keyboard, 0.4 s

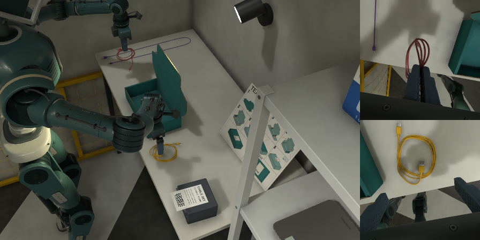R -95 1155 961, 1 100 1, 39 1 -92, 110. L -245 1062 1421, 0 100 0, 38 0 -93, 4. Base. Camera 2072, 0 73 68, 100 0 0

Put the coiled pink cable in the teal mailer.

R> d21 f21 w17 e19 x30 L> d31 r39 s56 q2 l1 x3
